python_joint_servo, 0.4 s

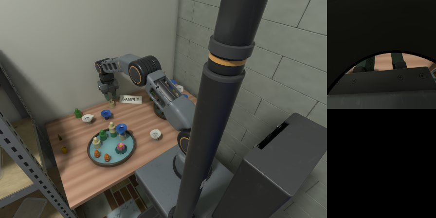R joints -7 57 58 0 65 6, 658 70 80, 0 0 -100, 1 -100 0, 32. Torso joints 518. Base. Camera -175 357 704, 59 -48 -65, -61 -79 4
arm.servo_j([-0.116, 0.989, 1.009, -0.002, 1.142, 0.112])
arm.gripper.move(0.032)
torso.move(0.518)
base.move(0.000, 0.000, 0.000)

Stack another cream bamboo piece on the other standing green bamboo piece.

arm.servo_j([-0.115, 0.991, 1.008, -0.003, 1.135, 0.115])
